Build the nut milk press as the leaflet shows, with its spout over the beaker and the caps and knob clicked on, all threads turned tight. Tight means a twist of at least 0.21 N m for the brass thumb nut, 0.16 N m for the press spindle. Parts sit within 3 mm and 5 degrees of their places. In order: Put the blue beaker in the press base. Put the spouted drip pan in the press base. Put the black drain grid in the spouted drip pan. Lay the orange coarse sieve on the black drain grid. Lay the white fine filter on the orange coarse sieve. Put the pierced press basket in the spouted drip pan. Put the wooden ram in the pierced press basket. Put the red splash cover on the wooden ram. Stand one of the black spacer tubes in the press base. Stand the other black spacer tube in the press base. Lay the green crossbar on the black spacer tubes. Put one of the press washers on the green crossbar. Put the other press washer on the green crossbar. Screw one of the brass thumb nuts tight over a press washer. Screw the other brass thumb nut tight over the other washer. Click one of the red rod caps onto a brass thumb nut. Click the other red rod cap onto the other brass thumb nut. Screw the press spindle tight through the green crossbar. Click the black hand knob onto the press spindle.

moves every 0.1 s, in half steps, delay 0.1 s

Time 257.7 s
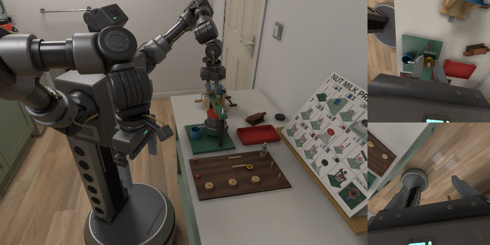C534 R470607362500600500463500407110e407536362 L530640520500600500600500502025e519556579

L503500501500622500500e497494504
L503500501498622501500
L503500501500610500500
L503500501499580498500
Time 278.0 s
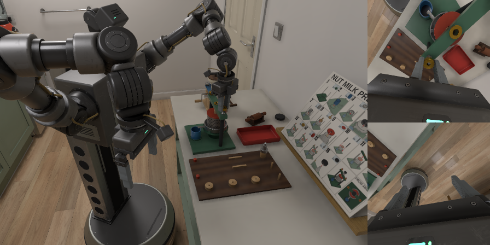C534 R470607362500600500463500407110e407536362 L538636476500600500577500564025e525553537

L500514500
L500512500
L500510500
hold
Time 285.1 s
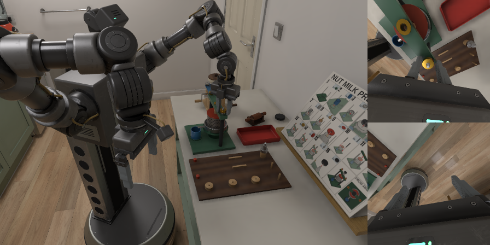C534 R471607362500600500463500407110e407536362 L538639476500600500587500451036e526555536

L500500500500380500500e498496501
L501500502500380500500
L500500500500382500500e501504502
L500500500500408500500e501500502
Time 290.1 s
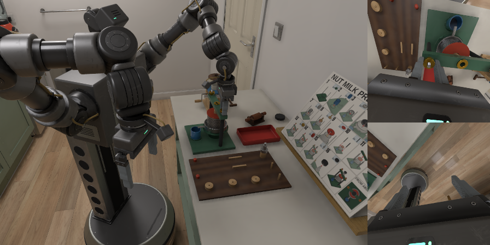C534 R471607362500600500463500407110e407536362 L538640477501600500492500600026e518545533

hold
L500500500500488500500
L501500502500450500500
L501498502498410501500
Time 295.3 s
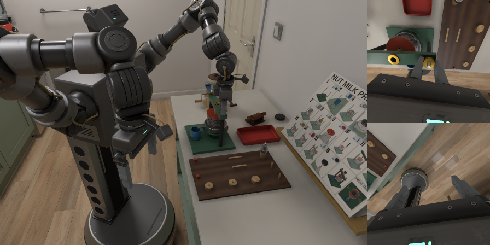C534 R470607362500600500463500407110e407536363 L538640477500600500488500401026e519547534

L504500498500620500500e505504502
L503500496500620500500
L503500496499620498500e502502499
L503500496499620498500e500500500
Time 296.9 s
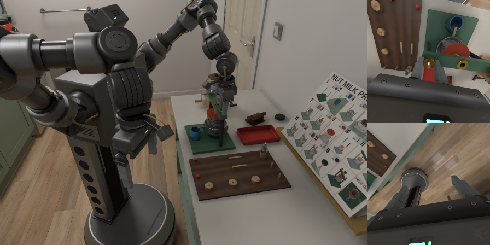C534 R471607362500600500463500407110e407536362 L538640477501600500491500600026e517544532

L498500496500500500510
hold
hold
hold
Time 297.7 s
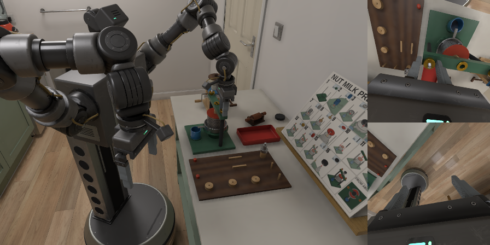C534 R470607362500600500463500407110e407536363 L538640476501600500481500598036e517544532

L500502500498380501500e514516506
L501500502498380501500
L500500500500380500500
L500500500500380500500
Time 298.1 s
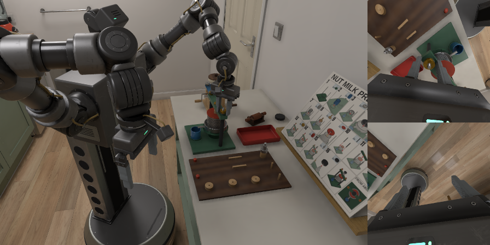C534 R471607362500600500463500407110e407536363 L538640476500600500417500556036e520547534

L499500498500380500500
L500500500500380500500
L500500500500380500500e511512504
L501500502500380500500
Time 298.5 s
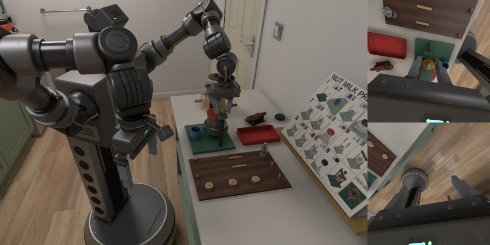C534 R471607362500600500463500407110e407536363 L538640476500600500402500479036e523551535

L500500500499380498500
L500500500500380500500
L500500500500380500500
L500500500500380500500e504506500
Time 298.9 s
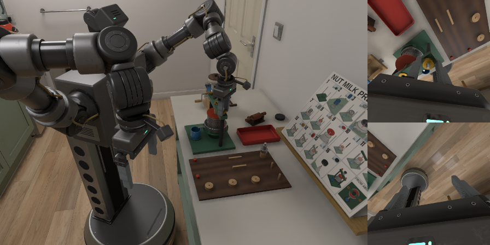C534 R471607362500600500463500407110e407536362 L538640476500600500456500410036e526556536

L500500500500380500500e496494500
L498500501500380500500
L498498501500380500500e500500500
L500500500500380500500e498496501
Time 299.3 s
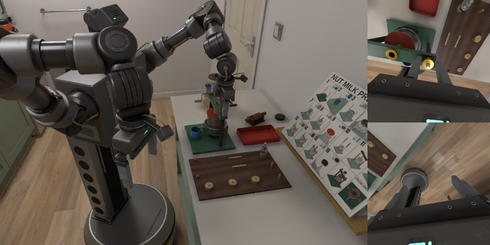C534 R470607362500600500463500407110e407536362 L538640476500600500525500403036e526555536

L500500500500380500500
L500500500500380500500e500502500
L500500500500380500500e498498501
L500500500500380500500
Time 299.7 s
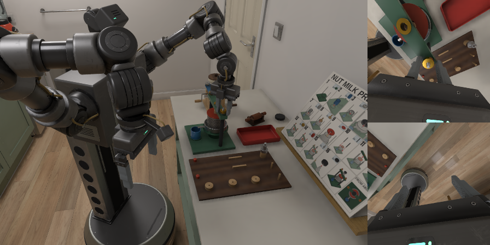C534 R471607362500600500463500407110e407536362 L538640476500600500587500451036e526556536

L498500501500380500500e501500502
L500500500500380500500e498496501
L501500502500380500500
L500498500499410498500
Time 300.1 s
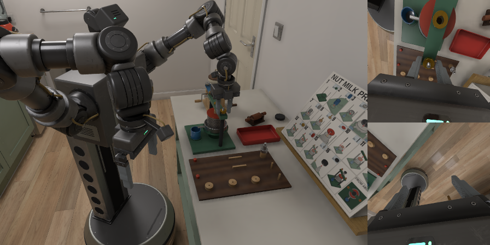C534 R471607362500600500463500407110e407536362 L538640476500600500596500529036e526555536

L500500500500452500500
hold
hold
hold
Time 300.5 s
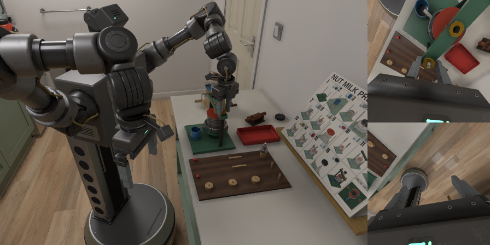C534 R471607362500600500463500407110e407536362 L538640476500600500582500557036e527557536

L500500500500500500464
hold
hold
hold
hold
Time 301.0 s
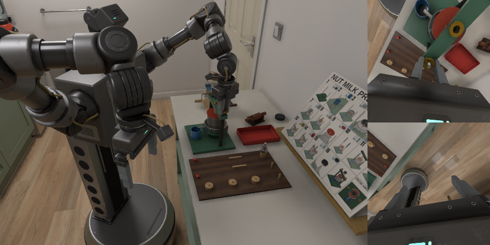C534 R471607362500600500463500407110e407536362 L538640476500600500582500557025e527557536

hold
L498500501500510500500
L498500501500550500500e492488502
L498500501500590500500
L500500500500614500500
L500500500500620500500e487482500
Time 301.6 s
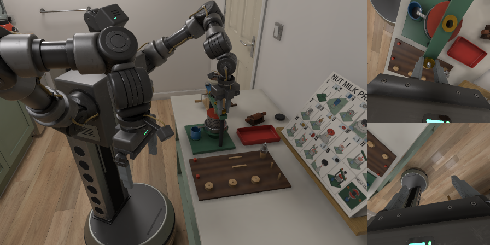C534 R471607362500600500463500407110e407536362 L538640476500600500595500532025e526555536

L501500502500620500500
L501500502500622500500
L503500501500620500500e485480496
L503500501500620500500
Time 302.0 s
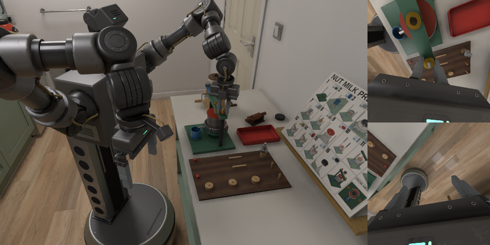C534 R470607362500600500463500407110e407536363 L538640476500600500589500454025e524552535

L503500501500620500500
L504500500500620500500
L504500500500620500500e482480491
L504500498500620500500
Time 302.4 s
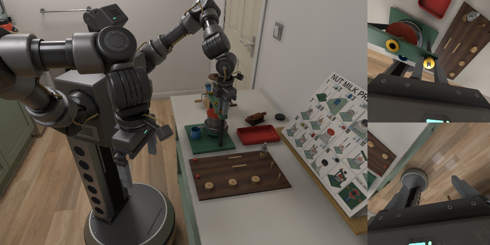C534 R470607362500600500463500407110e407536362 L538640477500600500518500402025e520548534

L504500498500620500500e494494496
L505500497499622498500
L505500497499622498500e504506500
L505500496499612498500
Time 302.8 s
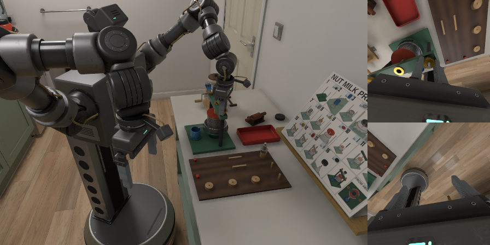C534 R470607362500600500463500407110e407536362 L538640477500600500450500414025e519547534

L505500496499586498500
L504500494499562498500
L502500495499544498500
L502500495499540498500e504504500
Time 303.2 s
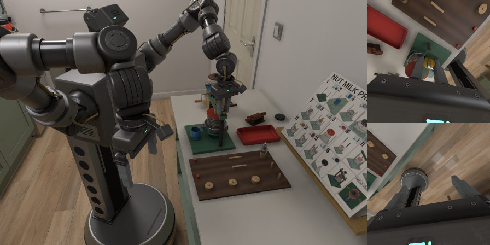C534 R470607362500600500463500407110e407536362 L538640477500600500408500461025e519546533

L502500495499540498500e510510502
L502500495499546498500
L502500495499572498500
L502500495499600498500e498498496
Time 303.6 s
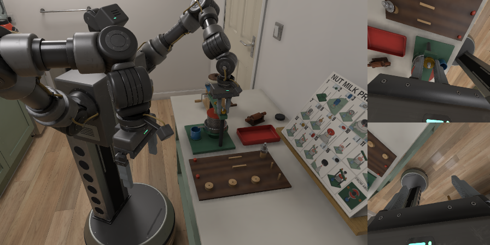C534 R471607362500600500463500407110e407536362 L538640477500600500401500485025e520547534

L502500495500618500500
L501500493500620500500e499502498
L499500494500618500500e503506501
L499500494500612500500
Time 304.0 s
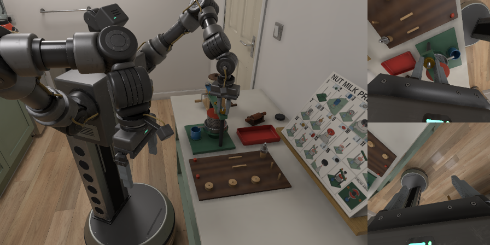C534 R471607362500600500463500407110e407536363 L538640477500600500421500561025e519547534

L497500495500588500500
L498500496500562500500
L498500496500544500500
L498500496500540500500
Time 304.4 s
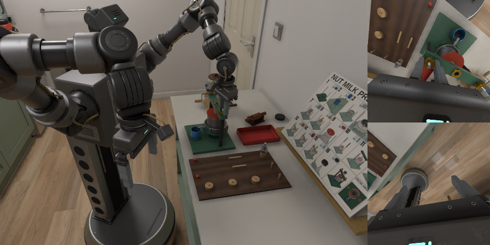C534 R471607362500600500463500407110e407536363 L538640477500600500461500592025e519546533

L498500496500540500500
L498500496500538500500
L498498496500524500500
hold
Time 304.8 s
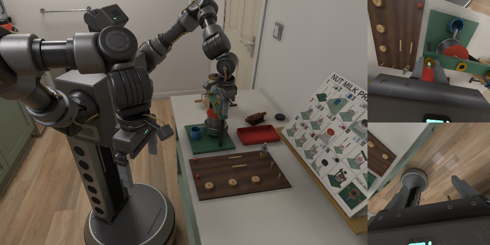C534 R471607362500600500463500407110e407536363 L538640477500600500487500599025e518545533

hold
L496498497500500500511
hold
hold
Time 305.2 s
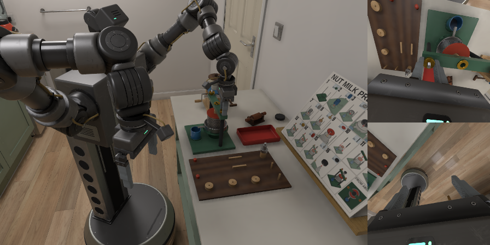C534 R471607362500600500463500407110e407536363 L538640477500600500491500600026e517545533

hold
L500500500500498500500
L501502502500472500500
L501502502500430500500
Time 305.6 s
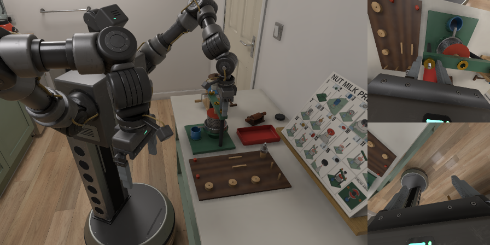C534 R470607362500600500463500407110e407536363 L538640476500600500491500600036e517545532

L500500500500396500500
L500500500500384500500
L500500500499382498500e514514506
L500500500499384498500
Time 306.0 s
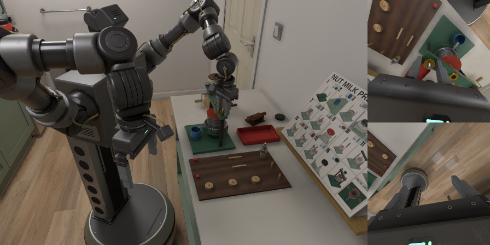C534 R471607362500600500463500407110e407536363 L538640476500600500438500578036e520548534

L500498500500384500500
L500500500498382501500
L500500500498384501500e512516506
L500500500500382500500
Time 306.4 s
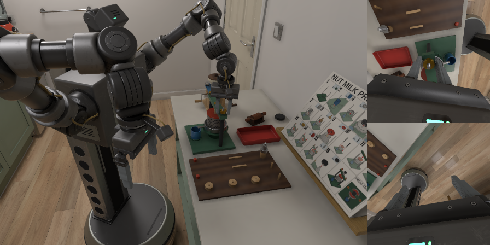C534 R470607362500600500463500407110e407536362 L538640476500600500401500512036e523551535

L500500500500384500500
L500500500500382500500
L500500500500384500500
L500500500500382500500e510512502
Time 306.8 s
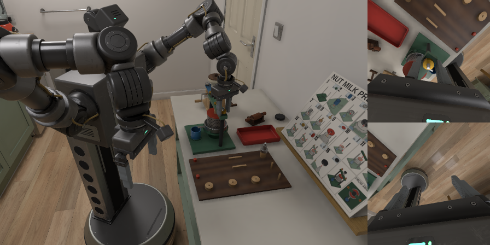C534 R470607362500600500463500407110e407536363 L538640476500600500421500438036e525554536

L500500500500382500500e499496498
L498500501500382500500
L498500501500382500500e501502502
L500500500500382500500e497498499
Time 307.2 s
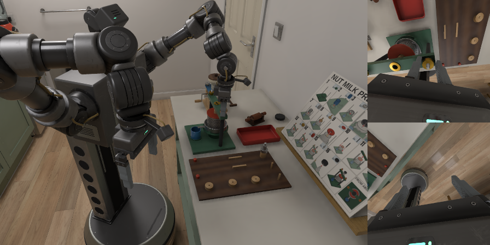C534 R470607362500600500463500407110e407536362 L538640476500600500498500400036e527556536

L501500502500384500500e496494500
L500500500500384500500
L500500500500382500500e503502501
L500500500500384500500e497498499
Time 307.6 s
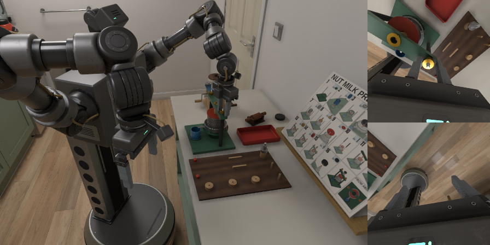C534 R471607362500600500463500407110e407536362 L538640476500600500562500421036e526556536

L501500502500382500500
L498500501500382500500e500500500
L500498500500410500500e496490500
L500500500500452500500
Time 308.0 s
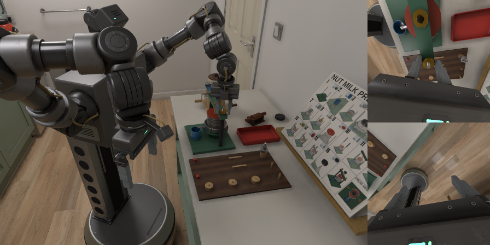C534 R471607362500600500463500407110e407536363 L538640476500600500599500488036e527556536

hold
L500500500
hold
hold
L498500501500500500464
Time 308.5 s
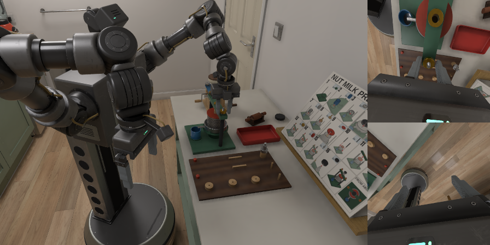C534 R471607362500600500463500407110e407536362 L538640476500600500600500509036e526555536

hold
L500500500
hold
hold
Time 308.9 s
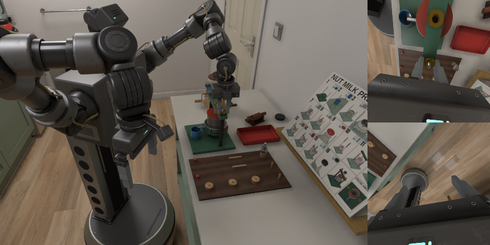C534 R471607362500600500463500407110e407536362 L538640476500600500600500509025e526555536

L500500500500530500500
L500500500500574500500e488486499
L500500500500610500500
L500500500500622500500
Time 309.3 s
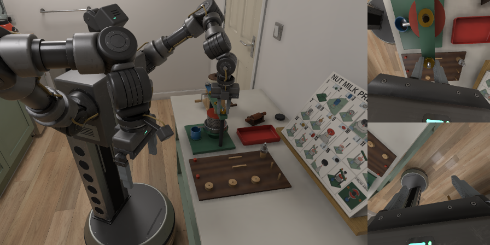C534 R470607362500600500463500407110e407536362 L538640476500600500595500470025e524553535

L503500501500624500500
L503500501500624500500e484478494
L502500499500624500500
L504500498500624500500
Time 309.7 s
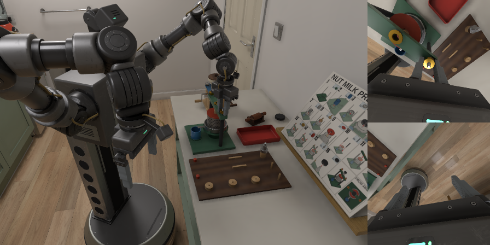C534 R470607362500600500463500407110e407536363 L538640476500600500551500414025e523551535

L504500498500624500500
L504500498500624500500
L504500498500622500500
L504500498500624500500e491492495
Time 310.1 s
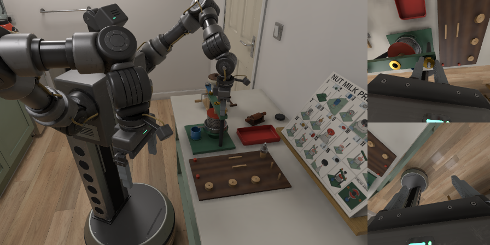C534 R470607362500600500463500407110e407536362 L538640477500600500471500404025e520548534

L503500496499624498500e502502499
L503500496499624498500
L503500496500624500500
L502500495499624498500e501502497
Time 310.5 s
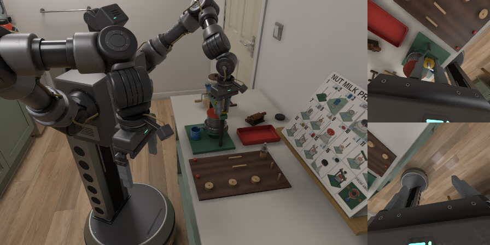C534 R471607362500600500463500407110e407536362 L538640477500600500410500457025e519547534

L502500495499608498500
L502500495500582500500
L502500495500560500500
L500500496499554498500e504506500
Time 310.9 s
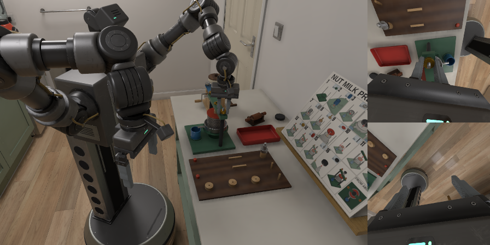C534 R471607362500600500463500407110e407536362 L538640477500600500402500521025e519546533

L500500496499552498500
L500500496500552500500
L500500496500552500500
L500500496500552500500
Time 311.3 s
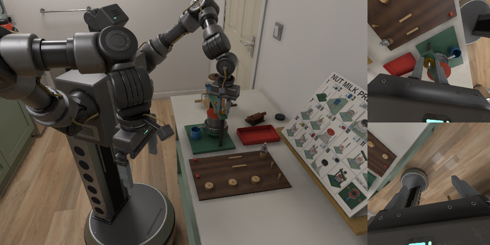C534 R471607362500600500463500407110e407536362 L538640477500600500415500553025e519546533

L500500496500540500500
hold
hold
hold
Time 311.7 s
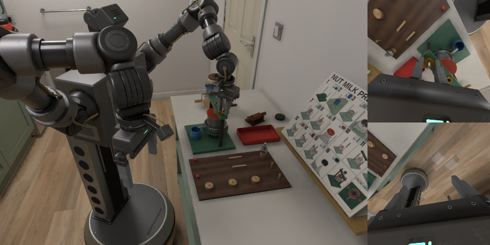C534 R470607362500600500463500407110e407536362 L538640477500600500429500570025e518546533

L498500496500512500500
L498500496500520500500e505508502
L498500496500518500500
hold
